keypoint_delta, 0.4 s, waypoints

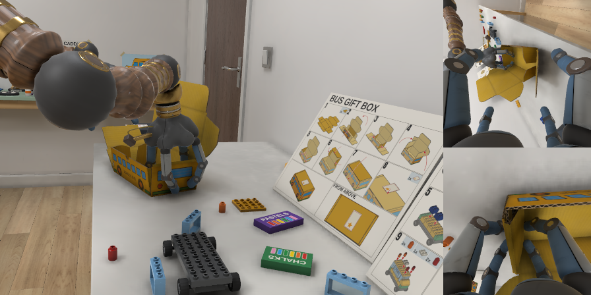R -91 344 1051, 15 98 15, 20 -18 96, 47, tips 0 -33 178, 32 0 178, 0 33 178, -31 0 178. L -313 196 1316, 53 51 -68, -75 66 -9, 185, tips 0 103 179, 102 0 179, 0 -102 179, -102 0 179. Base. Camera 371, 1 23 97, 100 -6 0

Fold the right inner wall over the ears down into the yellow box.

R500500500t500501500i499499500m500500500r500500500 L517498476502498487507474503t500527486i529500486m500471486r471500486 B500500500
